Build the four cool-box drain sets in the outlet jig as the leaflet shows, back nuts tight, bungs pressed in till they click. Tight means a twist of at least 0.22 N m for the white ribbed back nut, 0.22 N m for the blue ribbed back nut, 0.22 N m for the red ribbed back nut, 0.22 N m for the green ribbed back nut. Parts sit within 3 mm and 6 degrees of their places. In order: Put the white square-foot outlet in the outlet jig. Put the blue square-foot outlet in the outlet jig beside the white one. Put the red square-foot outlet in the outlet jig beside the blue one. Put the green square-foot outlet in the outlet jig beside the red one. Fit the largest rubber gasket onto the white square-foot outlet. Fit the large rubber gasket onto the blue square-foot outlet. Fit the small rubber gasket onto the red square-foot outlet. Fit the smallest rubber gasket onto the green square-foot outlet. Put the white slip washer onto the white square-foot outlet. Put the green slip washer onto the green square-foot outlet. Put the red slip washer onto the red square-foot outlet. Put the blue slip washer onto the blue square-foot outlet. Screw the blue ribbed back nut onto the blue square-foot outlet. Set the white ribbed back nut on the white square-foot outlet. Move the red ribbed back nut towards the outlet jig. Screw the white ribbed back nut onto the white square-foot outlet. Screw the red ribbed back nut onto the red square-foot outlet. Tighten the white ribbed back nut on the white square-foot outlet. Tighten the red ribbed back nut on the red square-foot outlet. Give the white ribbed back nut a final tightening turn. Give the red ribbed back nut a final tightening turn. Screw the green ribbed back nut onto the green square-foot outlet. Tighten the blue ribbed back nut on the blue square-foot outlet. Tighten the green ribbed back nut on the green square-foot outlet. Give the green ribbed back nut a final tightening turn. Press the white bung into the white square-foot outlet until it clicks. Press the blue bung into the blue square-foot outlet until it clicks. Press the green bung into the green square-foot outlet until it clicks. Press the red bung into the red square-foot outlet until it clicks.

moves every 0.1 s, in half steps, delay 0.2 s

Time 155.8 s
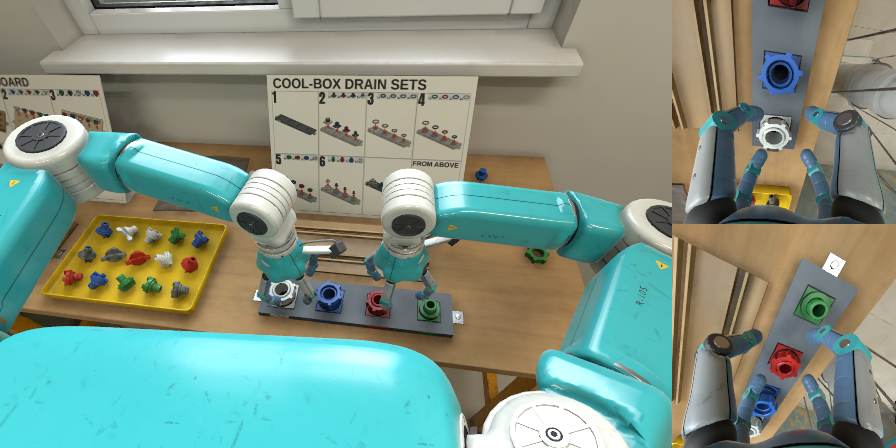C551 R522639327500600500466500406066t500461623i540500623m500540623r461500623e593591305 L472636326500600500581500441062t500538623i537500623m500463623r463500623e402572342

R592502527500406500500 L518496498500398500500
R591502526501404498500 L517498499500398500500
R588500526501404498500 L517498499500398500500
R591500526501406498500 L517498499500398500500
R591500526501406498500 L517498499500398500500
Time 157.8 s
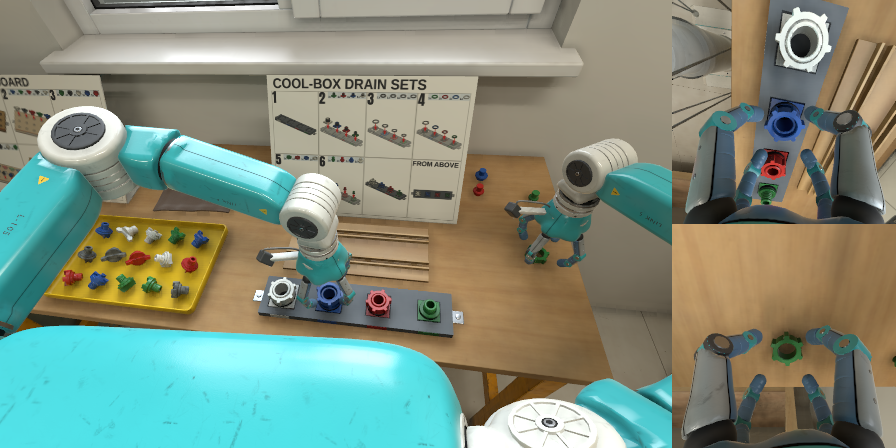C551 R590649348500600500580500559066t500461623i539500623m500540623r461500623e609584279 L486639326500600500426500567062t500538623i537500623m500463623r463500623e416569340

R499522502t500503499i496500499m500495499r504500499 L501526498502472501500
R500516500t500507498i490500498m500489497r510500498 L499520497500486500500
Rt500501500i499500500m500499500r501500500 L498508499
Rt500499501
Rt500497501
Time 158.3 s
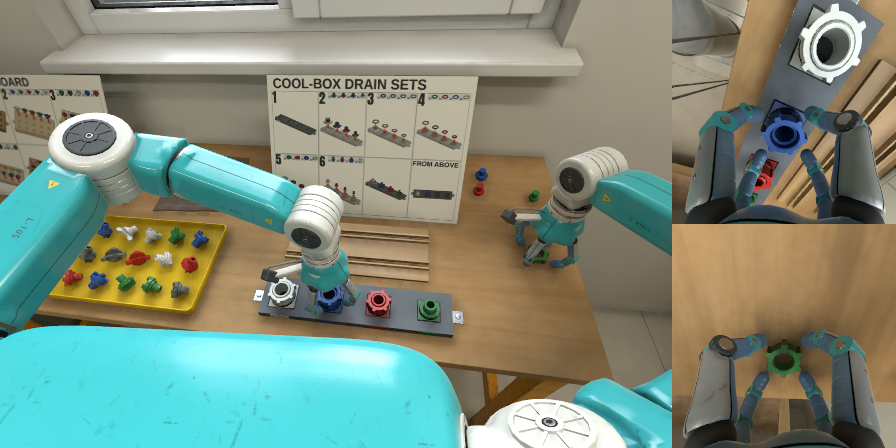C551 R590655349500600500577500563048t500469622i531500622m500530622r470500622e608586281 L486645326500600500413500549062t500538623i537500623m500463623r463500623e417571340

Rr498500501
R499496497t500508500i493500501m500492500r507500501
R501496496500498500500t500512500i489500500m500488500r511500500
Rt500511500i488500500m500488500r512500500
R501498498t500504499i494500498m500494498r506500498
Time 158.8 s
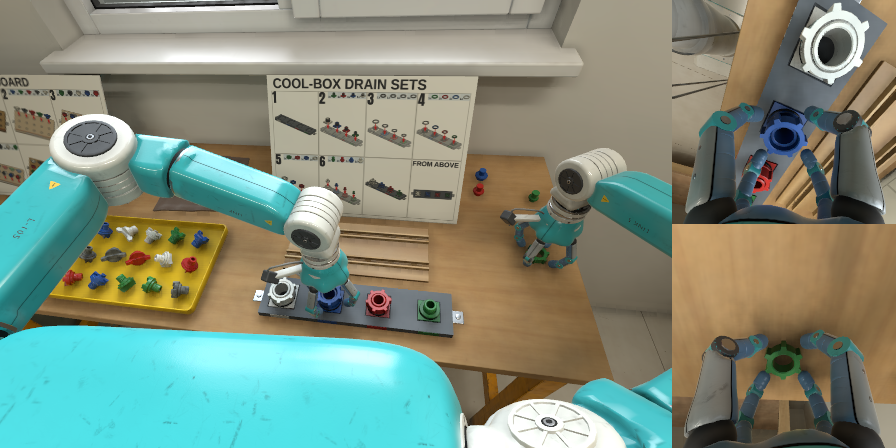C551 R590655349500600500577500564041t500473623i528500623m500528623r472500623e608586280 L486645326500600500413500549062t500538623i537500623m500463623r463500623e417571340

Rt500507497i488500495m500488495r513500495
Rt500512494i481500491m500482491r520500491
R498486499500494500500t500512494i480500491m500482492r520500491
R497464498500484500500i483500493
R485442490502468501500m500482492
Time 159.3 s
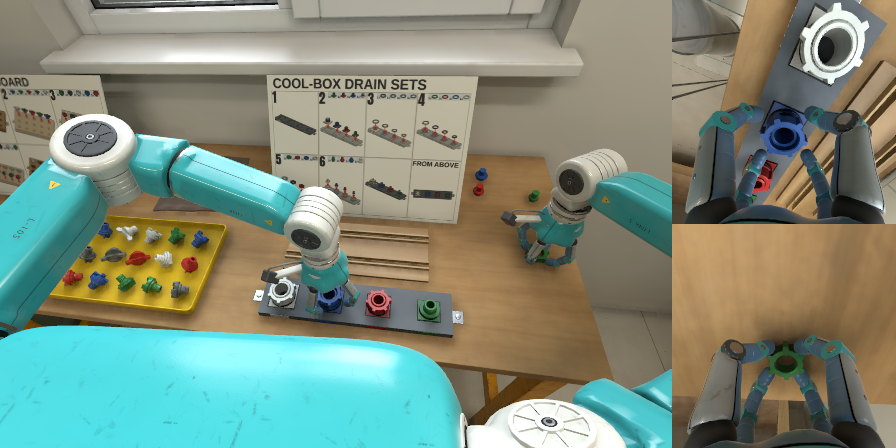C551 R590654349500600500576500565032t500478622i522500622m500524622r476500623e608586280 L486645326500600500413500549062t500538623i537500623m500463623r463500623e417571340

R462430478500444500500t500509496r520500491
R435436465501424498500
R407456452501412498500
R393476445498406499500
R388486441498404499500
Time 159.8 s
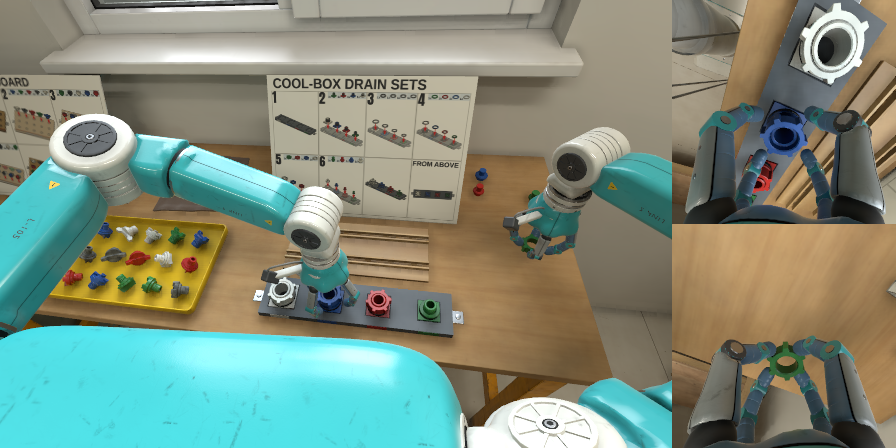C551 R576640342500600501528499596031t500479621i522500622m500524623r476500623e609579277 L486645326500600500413500549062t500538623i537500623m500463623r463500623e417571340

R387490443500404500500
R385492442500404500500
R391494443498408499500
R402496448498416499500
R417502458500430500500t500508497i485501494m499481492r520501491
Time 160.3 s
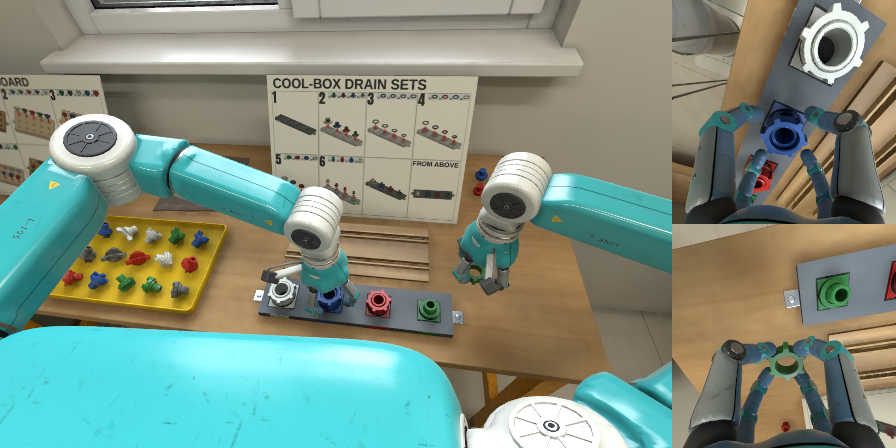C551 R546638327500600501441500581031t500479621i522500622m500524623r476500623e606583286 L486645326500600500413500549062t500538623i537500623m500463623r463500623e417571340

R439508470500448500500i485501494m499481492r520501491
R461510479497466501500i485501494m499481492r520501491
R483504489499484502500i485501493m498481491r520501490
Ri485501494m498481491r520501490
R501496498500500500500i485501494m498481491r520501490
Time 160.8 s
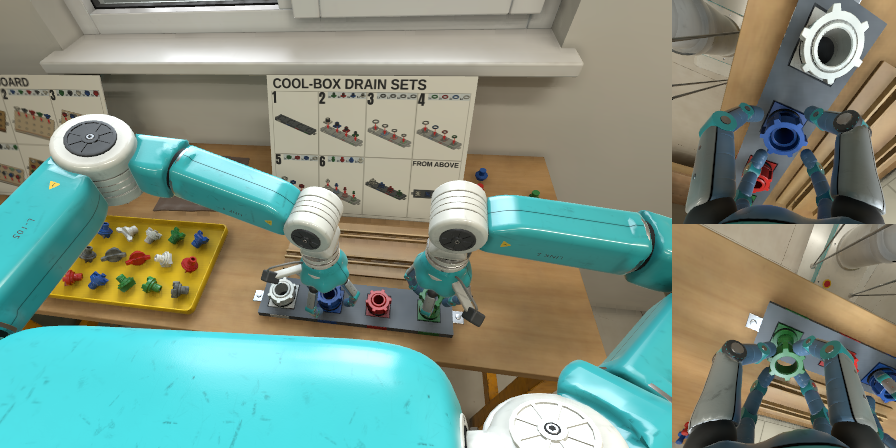C551 R531640319500600500412500548031t500479622i522500622m500524623r476500623e600589296 L486645326500600500413500549062t500538623i537500623m500463623r463500623e417571340

Ri485502493m498481491r520502490
Ri485502493m498481491r520502490
R501502498500498500500i485502494m498481492r520502491
R501512498501490503500i485502494m498481491r520502491
R502518497499486504500i485502494m498481491r520502491
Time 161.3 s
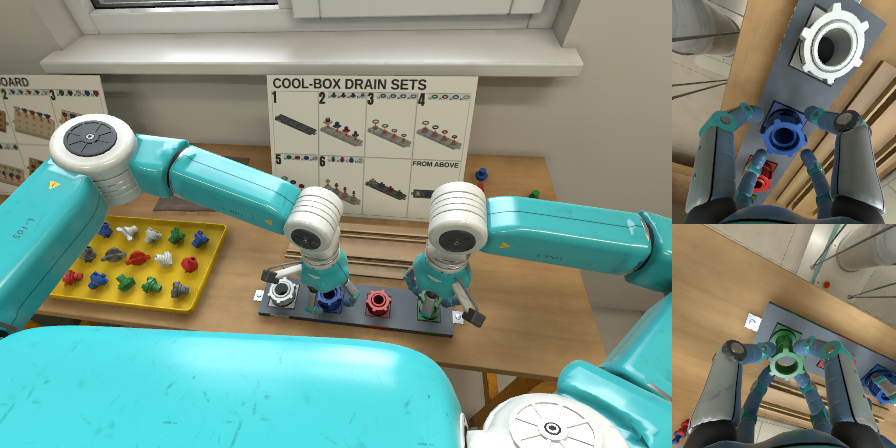C551 R531640319500600500412500548031t500479622i522500622m500524623r476500622e600589296 L486645326500600500413500549062t500538623i537500623m500463623r463500623e417571340

R502516497i485502493m497481491r520502490
R501512498i485502494m497481491r520502491
R500512500i485502494m497481491r520502491
R500510500i485502494m497481491r520502491
Rt500507497i485502494m497481491r520502491
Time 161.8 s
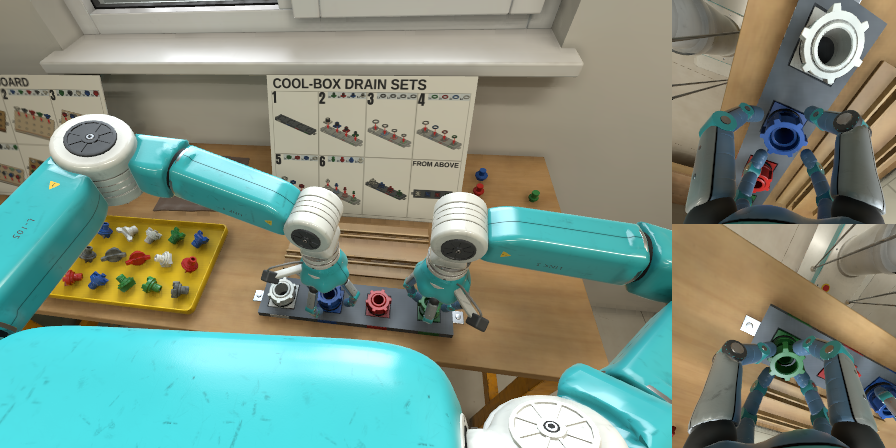C551 R531645319498600500409498542031t500479622i522500622m500524623r476500622e601592294 L486645326500600500413500549062t500538623i537500623m500463623r463500623e417571340

Ri486503494m497481491r520502491
Ri486503494m497481491r520503491
Ri486503494m497481491r520503491
R498498499500522500500i486503494m497481491r520503491 Lt500492500i493500500m500508500r508500500
R499498497500566500500i486503494m497481491r520503491 L499496497500502500500t500487500i488500500m500512500r512500500
R498500496500598500500i486503494m497481491r520503491e499504502 L498498499499506502500i488500500m500512500
R497500498502610501500i486503494m497481491r520503490 L498498499499508502500t500497499i495500499m500505499r505500499
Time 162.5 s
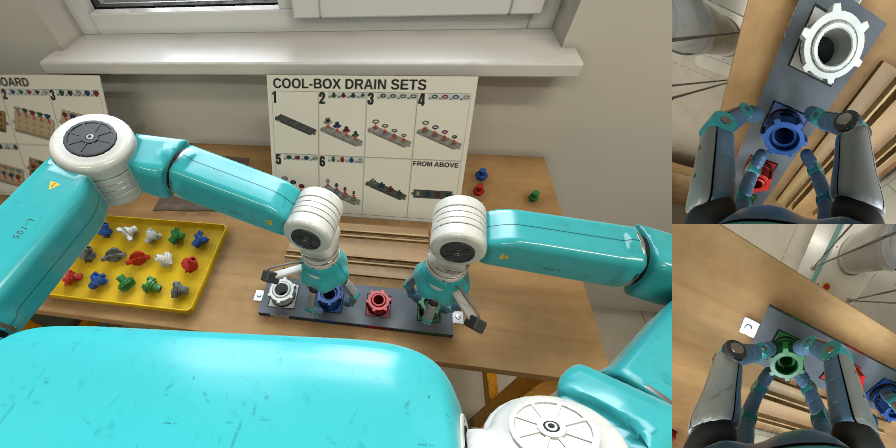C551 R531646319498600500416498554031t500479622i522500622m500524622r476500622e600593294 L486645326500600500413500549055t500534624i535500623m500466623r466500623e417571340

R497500498502612501500i486503494m497481491r520503491 L501498498500528500500t500493496i491500496m500512495r509500496
R497500498501612503500i486503494m497481491r520503491 L501500498501568498500t500487494i486500493m500520492r515500493
R497500501501612503500i486503494m497481491r520503491 L498500499501598498500t500486494i486500494m500519492r515500493
R497500501501612503500i486503494m497481491r520503491 L498500499500608500500r514500494
R497500501499612502500t499506498i486503494m496481491r520503491 L501500498502610501500
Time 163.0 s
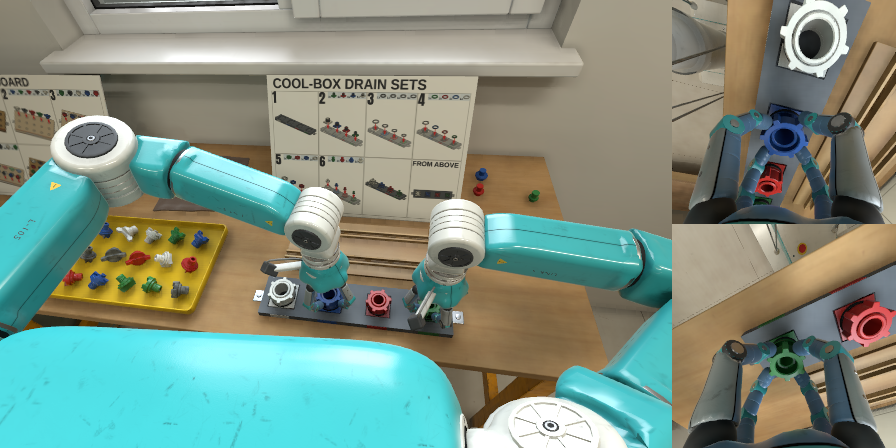C551 R531646319499600502502498600031t500480622i522500622m500524622r476500622e600596294 L486645326500600500436500577046t500530623i525500621m500471623r474500622e417573340

R497500501500612500500i487503494m496481491r520503491 L501500498502610501500i488500496
R499498502502612501500i487503494m496481491r520503491 L501500498500610500500
R499500502502612501500i487503494m496481491r520503491 L501500498501610498500
R499500502502614501500i487504494m496481491r520503491 L499500497501612498500
R501498503501614503500i487504494m496481491r520503491 L499500497500612500500
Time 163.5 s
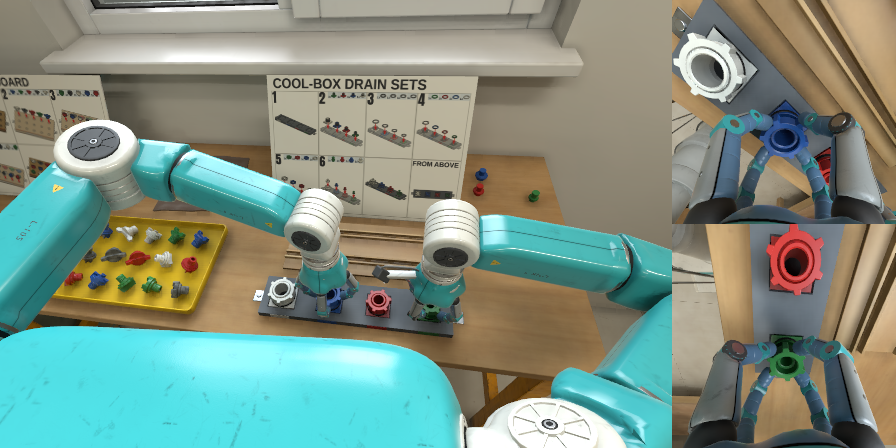C551 R530646319500600502588499548031t500479622i522500622m500524622r476500622e598600296 L486646326500600501534500594045t500530622i525500621m500471622r474500622e417574340

R501498503501612503500i487504495m496481491r520504491 L501500498500610500500
R501500503500612500500i487504495m496481491r520504491 L501500498500610500500
R502500501500612500500i487504495m496481491r520504491e501488506 L499500497501610498500
R503500502502612501500i487504495m496481491r520504491 L499500497501610498500
R504498501502612501500i487504495m496481491r520504491 L499500497500610500500
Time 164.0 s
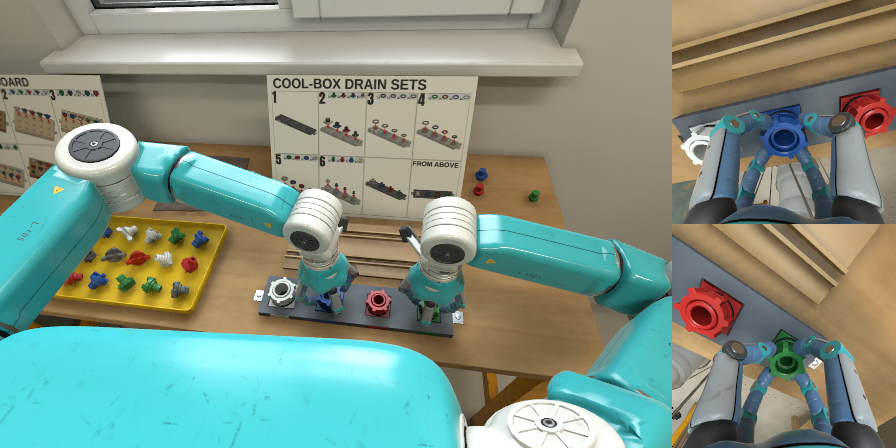C551 R530646320501600500585499447031t500479622i522500622m500524622r476500622e597602296 L486646326501600501598499518046t500530622i525500621m500471622r475500621e416575340

R503498499500612500500i487504495m496481491r520504491 L499500497500610500500r513501495
R503500499500612500500i487504495m496481491r520504491 L499500497500610500500
R504500498500612500500i487504495m496481491r520504491e504488498 L499500497500612500500
R504498498501610503500i487504495m496481491r520504491 L499500497500610500500
R504500498501612503500t499505498i487504495m496481491r520504491e505496492 L499500497500610500500
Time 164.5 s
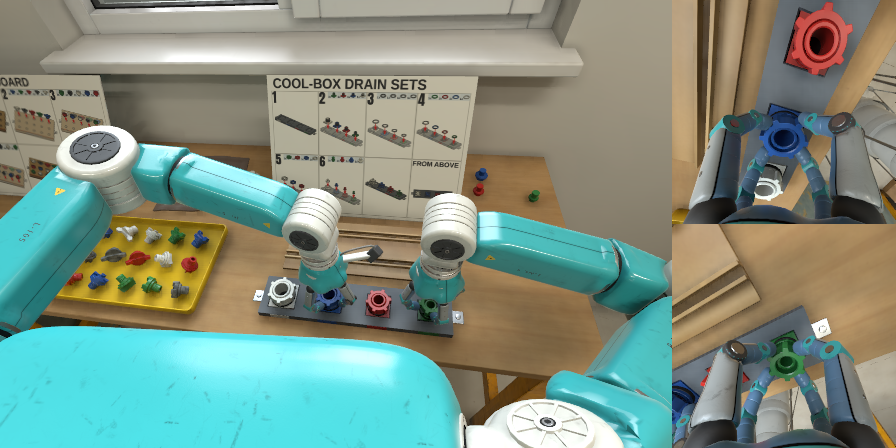C551 R531646320501600499496499400031t500479622i522500622m500524622r476500622e597603295 L486646326501600500566499425046t500530622i525500622m500471622r475500621e416576340

R502500497500612500500t499505498i488504495m496481491r520504491 L499500497500610500500
R501498496500612500500t499505498i488504495m496481491r520504491 L499500497500610500500
R501498496499612502500t499505498i488504495m495481491r520504491 L499500497500610500500
R502500494501610503500t499505498i488504495m495481491r520504490 L499500497500610500500
R501500496500590500500t499505498i488505495m495481491r520504491 L499500497500612500500
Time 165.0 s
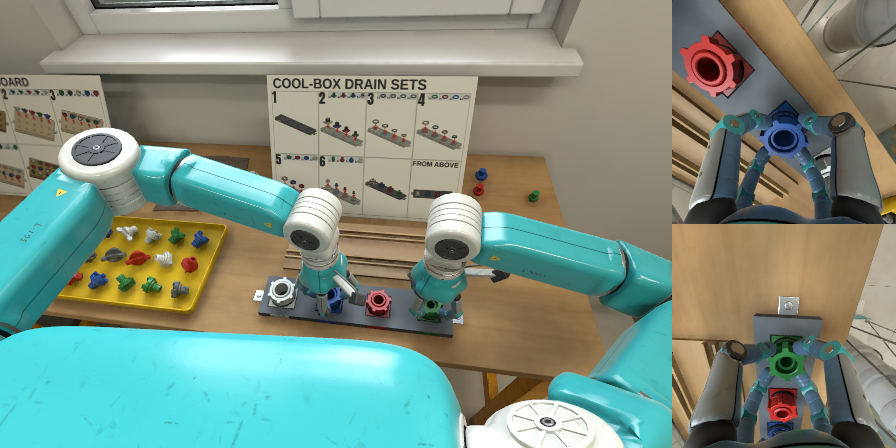C551 R531646320499600499411499454031t500479622i522500622m500524622r476500622e598604294 L486646326500600500469500405046t500530622i525500622m500470622r475500621e416577341

R499498497500546500500t499505498i488505495m495481491r520504491 L499500497500612500500
Rt499505498i488505495m495481491r520504491 L498500499500610500500i488501496m501519493r513501496
Rt499505498i488505495m495481491r520504491 L498500499500610500500
R499498497500500500500t499505498i488505495m495481491r520504491 L498500499500590500500
Rt499505498i488505495m495481491r520505491 L499500497500546500500
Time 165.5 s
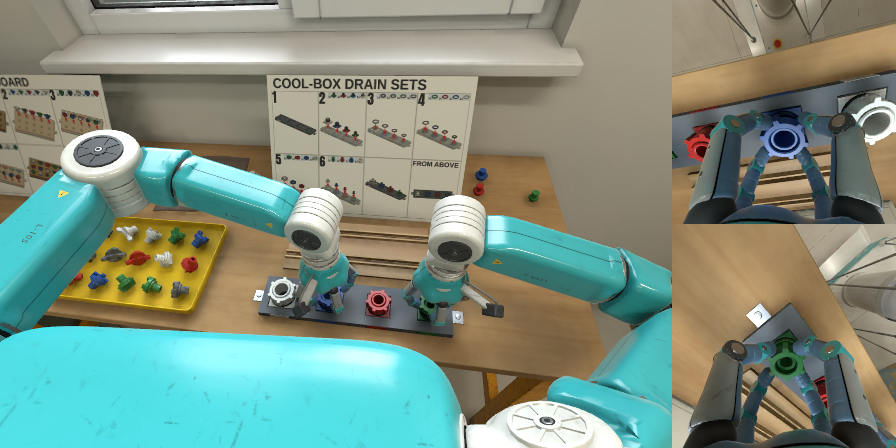C551 R532647320498600499400498505031t500479622i522500622m500524622r476500622e598606293 L486646326500600499402500479046t500530622i525500622m500470622r474500622e416578340

Rt499505498i488505495m495481491r520505491
Rt499505498i489505495m495481491r520505491
Rt499505498i489505495m495481491r520505490
Rt499505498i489505495m495481491r520505490
Rt500503499i494503498m497489496r512503496 Lt500492498i493501498m501511497r507501498
Rt500501500i499500500m500499500r501500500 Lt500499500i499500500m500501500r501500500
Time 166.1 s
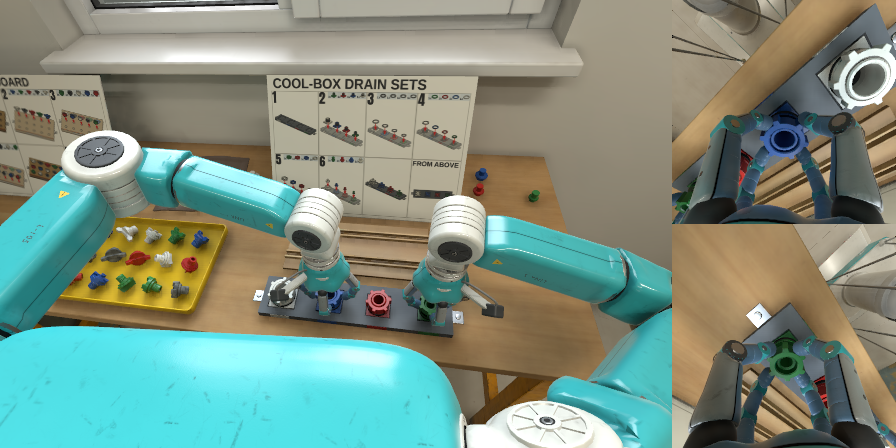C551 R532647320498600499400498505031t500479622i522500622m500524622r475500622e598606293 L486646326500600499400500510046t500530622i525500622m500470622r474500622e416578340

Rt500499500i501500500m500501500r499500500 L498498499500496500500t500501500i501500500m500499500r499500500
R498498499500498500500t500497500i503500500m500502500r498500500 Lt500503500i503500500m500498500r498500500
R498498499500496500500t500496500i504500500m500503500r497500500 L500500500500492500500t500504500i504500500m500497500r497500500
R498498499500496500500t500491500i508500500m500506500r493500500 L501498498500484500500t500505500i508500500m500495500r493500500
R499496497500494500500t500492500i509500501m500508500r494500500 L499496497502464501500t500503500i507500501r493500501
R501496498500486500500t500494501i508500501m500506500r497500500 L499494497502428501500t500502500i506500501r494500501
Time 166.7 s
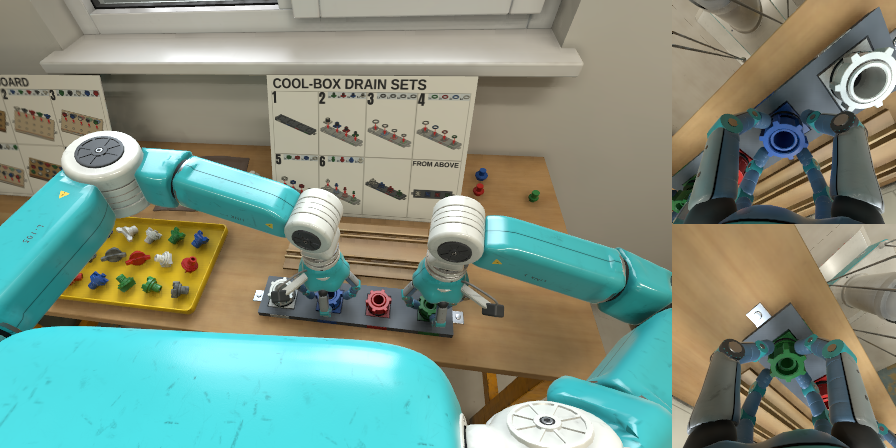C551 R531647320498600499400498503040t500474622i526500622m500528623r471500623e598606293 L486647326500600499400500503054t500534623i530500622m500466623r470500622e416578341

R500496500500462500500t500497501i503500501m500502501 L501494498500402500500i504500501e500492500
R498496499503424499500 L500494500500392500500r498500500
R498494499503396499500t500499500m500499500r500500501 L498494499500392500500
R498494499501386498500 L499494497500392500500r499500500
R498496499502384497500 L500494500500390500500
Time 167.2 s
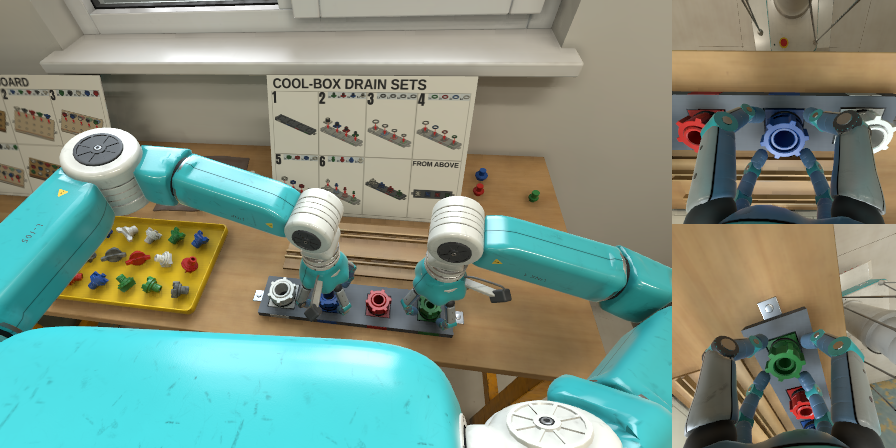C551 R531646320499600500413498452052t500468623i533500623m500533623r468500623e598604293 L486646326500600500433500426059t500536623i536500623m500463623r464500623e416577340

R498496499502382497500 L500496500500390500500
R498496499501382498500 L498496499500392500500
R498496499500384500500 L499496497500392500500
R499496497500384500500e504478501 L501496498500390500500
R499496497499382497500 L501498498500390500500
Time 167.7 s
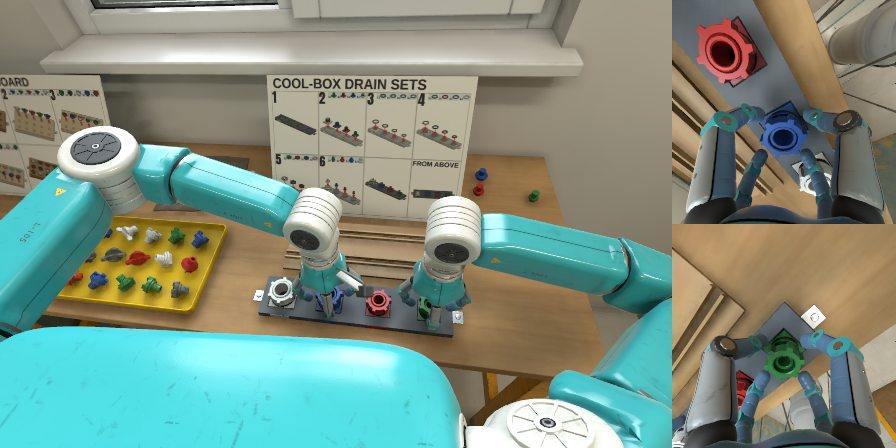C551 R531646320500600500504500400051t500468623i533500623m500532623r468500624e599600295 L486646326500600500529500404059t500536623i536500623m500463623r464500623e416576340

R500496500501384498500 L500498500500392500500
R500496500500384500500 L498498499500392500500
R501496498500384500500 L501496498500390500500
R499496497501384498500 L501496498500390500500e504488498
R499496497501382498500 L499496497498390499500
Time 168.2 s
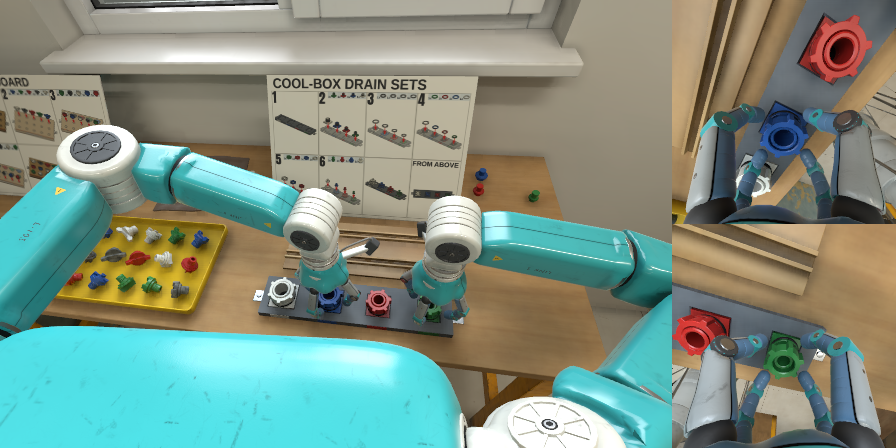C551 R531646320499600500591501458051t500468623i532500623m500532623r468500624e599596295 L486646326500600500597500475059t500536623i536500623m500463623r464500623e416576340

R501496498499382497500 L499496497498392499500
R500498500499382497500 L498498499499392502500
R500496500500384500500 L500496500499390502500
R499496497500384500500 L501496498500390500500
R499496497499384497500 L501496498500392500500
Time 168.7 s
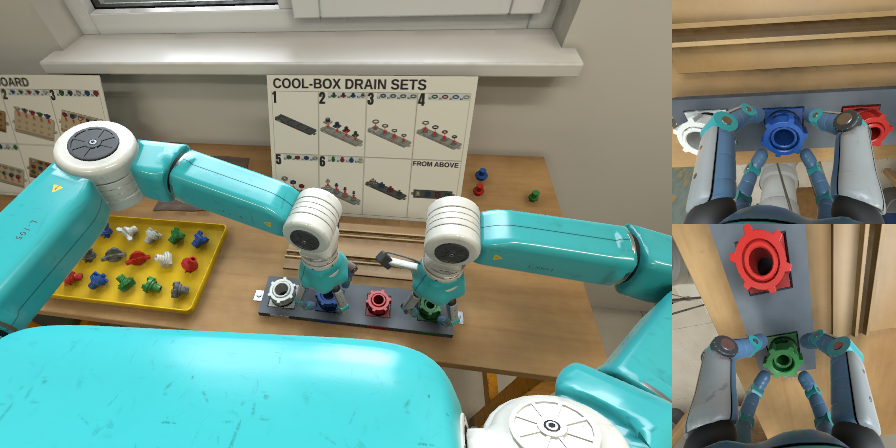C551 R531646320500600500578500562051t500468623i532500623m500532623r468500624e599593296 L486646326500600500571500571059t500536623i536500623m500463623r464500623e416574340

R500496500499384497500 L498496499500392500500
R500498500498382499500 L498496499499390502500
R501498498500382500500 L501496498499390502500
R499496497500384500500 L501496498500392500500
R498496499501384498500 L501496498500392500500e504486498
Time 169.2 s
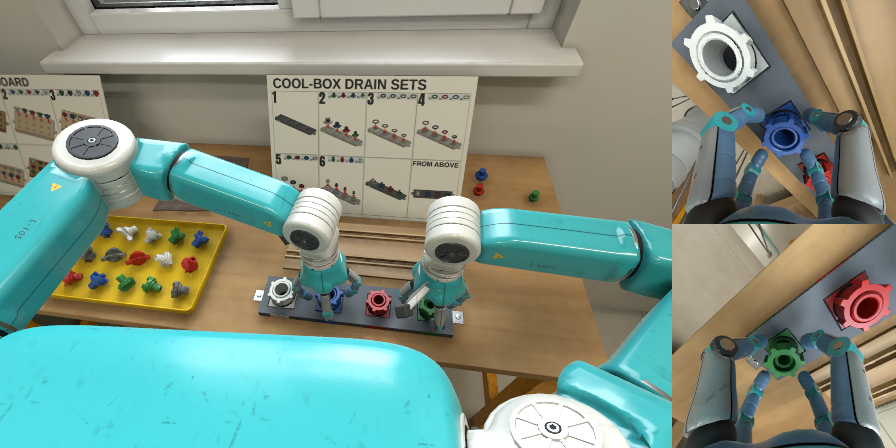C551 R531646320500600500480500598051t500468623i532500623m500532623r468500624e600591296 L486646326500600500476500597059t500536623i536500623m500463623r464500623e417573340

R498496499501384498500 L498496499500390500500
R501496498499406497500 L499498497500412500500
R501496498498450499500 L500498500500456500500
L500496500500486500500
hold
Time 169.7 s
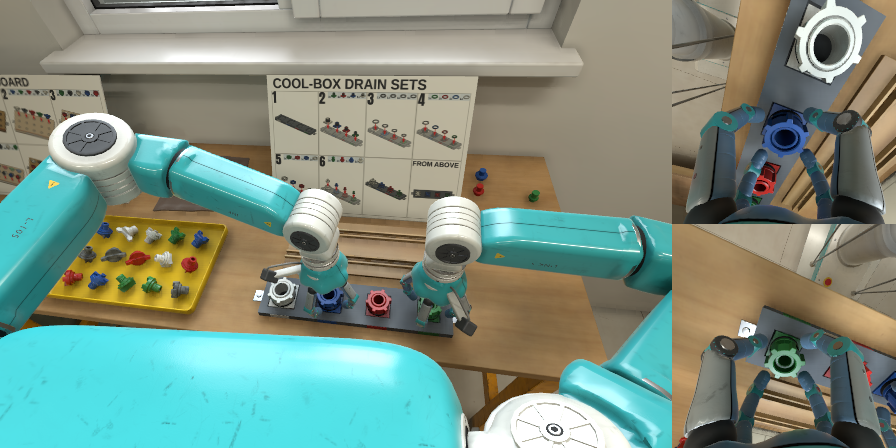C551 R531646319500600500412500548051t500468623i532500623m500532623r468500624e600589296 L486646326500600500413500550059t500536623i536500623m500463623r464500623e417571340

hold
R498496499502502501500t500507500i492500500m500493500r509500499 Lt500493500i493500500m500507500r507500500
R497496498502504501500t500512500i488500500m500489500r512500499 L499496497500502500500t500489500i489500500m500511500r512500500
R499498497501506498500t500507500i494500500m500494500r503500499 Lt500492500i492500500m500509500r508500500
R499498497501516498500t500503499i494500498m500494498r507500498 L498496499499504502500t500497499i494500498m500505499r506500498
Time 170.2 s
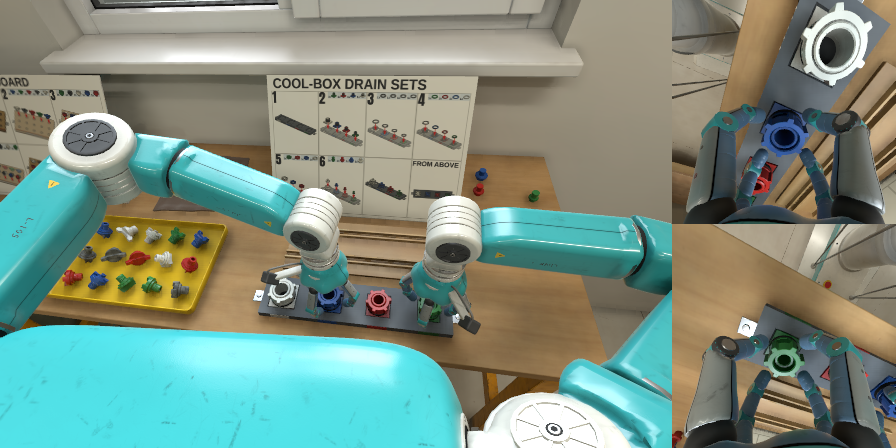C551 R531646320499600500413499549041t500473623i527500623m500528623r473500623e600589296 L486646326500600500413500549049t500531623i532500623m500468623r468500623e417571340

R498498499500552500500t500507496i488500495m500488495r513500495 L498498499499506502500t500495497i488500495m500509496r513500495
R498500499501588503500t500509496i488500495m500487495r514500495 L499498497500516500500t500490496i480500492m500515494r520500492
R498500499501606503500i491500496r511500496 L499498497500552500500t500490496
R499500497499608502500t500509496m500487495e503506499 L499498497500590500500
R499500497500608500500t500511496i490500496m500485494r512500495 L501500498501606498500
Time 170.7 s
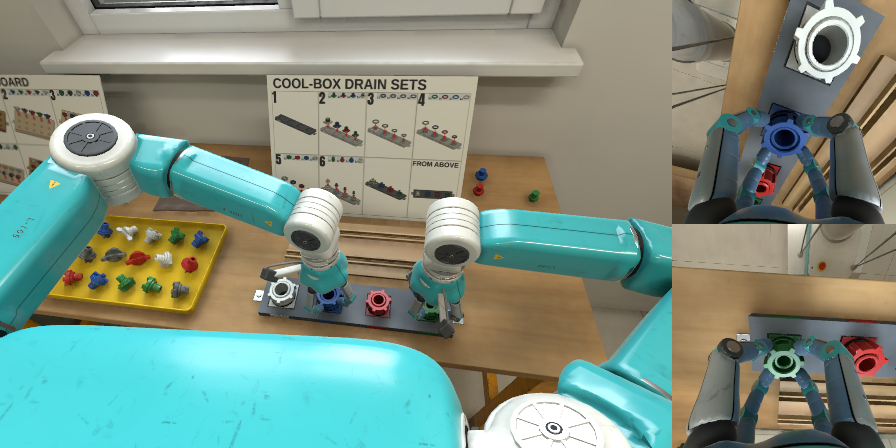C551 R531647319500600501454499589038t500474623i522500622m500526622r478500622e599591296 L486646326500600500424500565038t500526622i529500623m500475621r470500623e417571340

R498498499500610500500t500512495i488500495m500483493r514500494 L498500499501610498500
R498500499501610503500t500513495i487500495m500482493r515500494 L498500499502610501500
R499500497501610503500 L499500497502610501500
R499498497502610501500i488500495 L499500497500612500500
R498498499500608500500 L499500497500612500500
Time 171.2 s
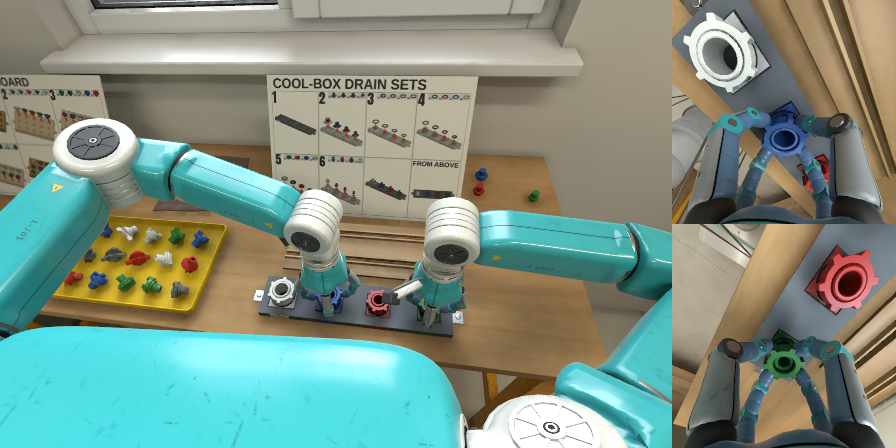C551 R531647319500600500552500586037t500475622i522500622m500525622r478500622e599593296 L486646326500600501516499599038t500526622i529500622m500475621r470500623e417573340

R498498499501608503500 L499500497500610500500
R498500499501610503500 L499500497500610500500
R498498499500610500500 L499500497501610498500
R498498499500608500500 L499500497501610498500
R500500500502608501500e502506497 L499500497500610500500
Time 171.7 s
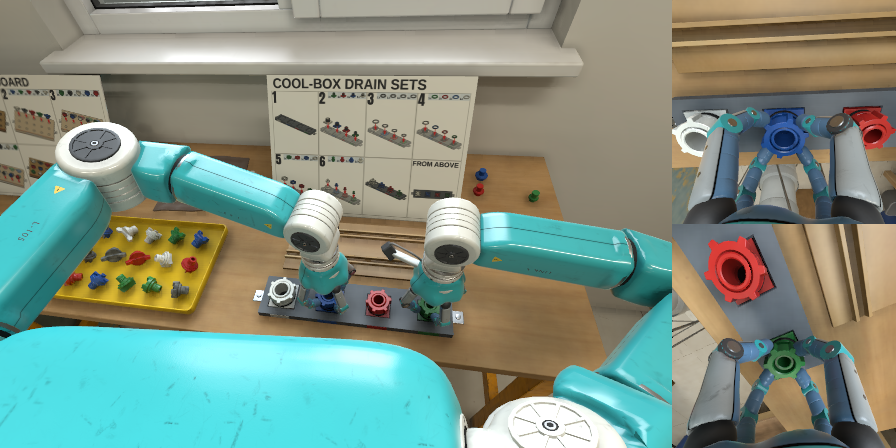C551 R531647319500600500600500500037t500475622i522500622m500525622r479500622e599597296 L486646326501600501593499536038t500526622i529500622m500475621r470500623e416575340

R501498498502610501500 L499500497500610500500
R501498498502610501500 L499500497500612500500
R498500499501608503500i487499495m500482492r513499494 L499500497500610500500
R498498499501608503500t500511495i489499495m500484493r511499495 L499500497500610500500
R500498500500610500500t500512494i487499494m500482492r513499494 L499500497500612500500
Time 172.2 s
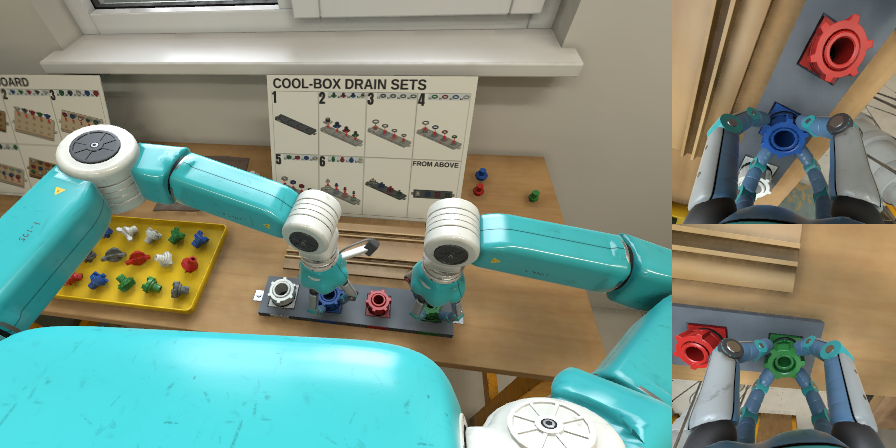C551 R531647319499600500552500415037t500475622i522500622m500525622r479500622e599599295 L486646326501600500579499438038t500526622i529500622m500475621r470500623e416576340

R500500500500610500500i487499494r513499494 L499500497500610500500
R501498498502610501500t500512495i487499495r512499495 L498500496500610500500
R501498498502608501500i487499495r512499495 L498500496500610500500
R501498498500608500500 L499500497501610498500
R501498498500610500500 L499500497501610498500
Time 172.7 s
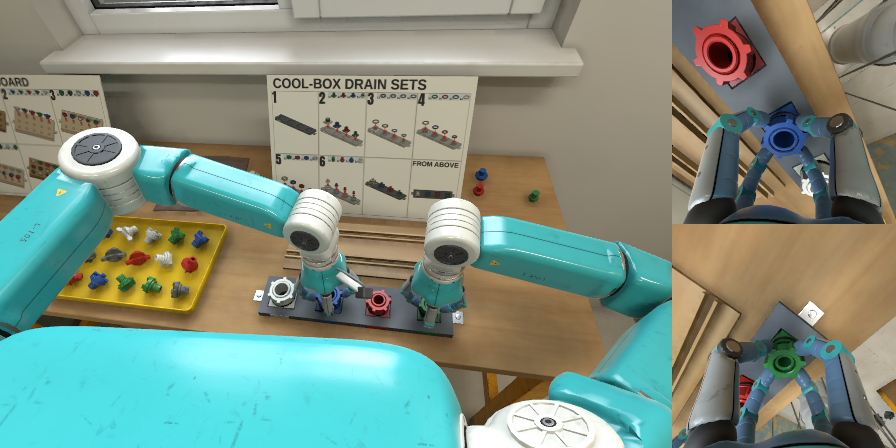C551 R531647320499600500453500412037t500475622i522500622m500525622r479500622e598604294 L486647326501600499486499401038t500526621i529500623m500475621r470500623e416577341

R499498497502610501500 L499500497500612500500
R499498497502608501500 L499500497502610501500
R499498497499600502500e497512498 L499500497500610500500
R499500497499564502500 L498500496500610500500
R499498497500524500500 L499500497500602500500
